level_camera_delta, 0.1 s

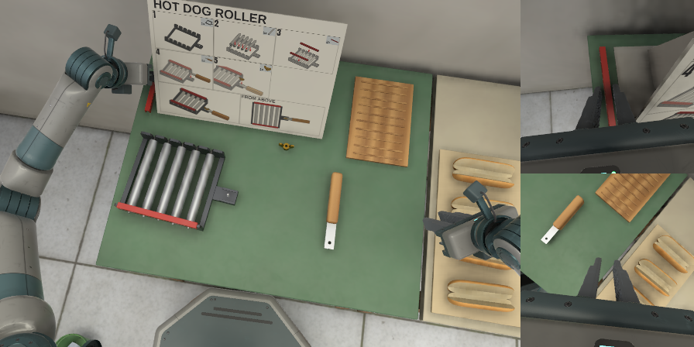R 353 912 181, -13 94 32, 92 0 39, 24. L -282 1035 577, 25 87 42, 97 -21 -15, 23. Base. Camera 1911, -1 96 30, 100 1 0

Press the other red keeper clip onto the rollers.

L501503500500500500500 B500500500
